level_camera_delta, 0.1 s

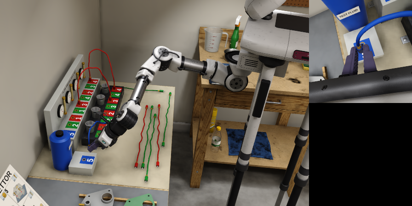R -212 969 1114, -67 74 7, 18 8 98, 12. Base. Camera 1087, 3 55 84, 100 -5 0

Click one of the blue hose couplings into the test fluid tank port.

R485519501509491509488 B500500500
